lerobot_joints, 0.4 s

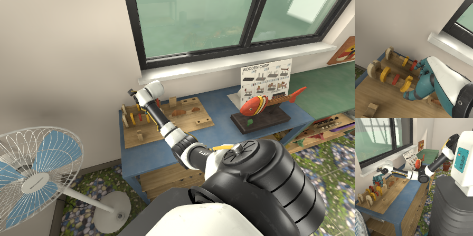R joints 30 12 79 6 -71 27, 611 -322 155, 9 20 -97, 90 -43 -1, 52, tips 15 1 125, 15 92 126, 6 44 75, -10 40 67, -21 39 60. Torso joints 440. Base. Head -43 49. Camera 50 -57 740, 48 -45 -76, -68 -73 0
{"j1.pos": 30.4, "j2.pos": 11.6, "j3.pos": 78.6, "j4.pos": 6.3, "j5.pos": -70.7, "j6.pos": 27.4, "grip.pos": 54, "thumb_x.pos": 15.3, "thumb_y.pos": 1.2, "thumb_z.pos": 124.6, "index_x.pos": 14.8, "index_y.pos": 92.5, "index_z.pos": 125.7, "middle_x.pos": 6.3, "middle_y.pos": 43.5, "middle_z.pos": 74.7, "ring_x.pos": -10.0, "ring_y.pos": 40.2, "ring_z.pos": 66.5, "little_x.pos": -21.0, "little_y.pos": 39.4, "little_z.pos": 60.0, "t1.pos": 439.9, "forward.pos": 0.0, "left.pos": 0.0, "turn_left.pos": 0.0, "pan.pos": -43.0, "tilt.pos": 49.0}

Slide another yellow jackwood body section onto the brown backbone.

{"j1.pos": 29.7, "j2.pos": 11.3, "j3.pos": 75.1, "j4.pos": 6.0, "j5.pos": -66.4, "j6.pos": 27.1, "grip.pos": 48, "thumb_x.pos": 15.3, "thumb_y.pos": 5.2, "thumb_z.pos": 124.6, "index_x.pos": 14.8, "index_y.pos": 88.5, "index_z.pos": 125.7, "middle_x.pos": 6.3, "middle_y.pos": 43.5, "middle_z.pos": 74.8, "ring_x.pos": -10.0, "ring_y.pos": 40.2, "ring_z.pos": 66.5, "little_x.pos": -20.7, "little_y.pos": 39.4, "little_z.pos": 60.1, "t1.pos": 439.9, "forward.pos": 0.1, "left.pos": 0.1, "turn_left.pos": 0.0, "pan.pos": -43.0, "tilt.pos": 49.0}
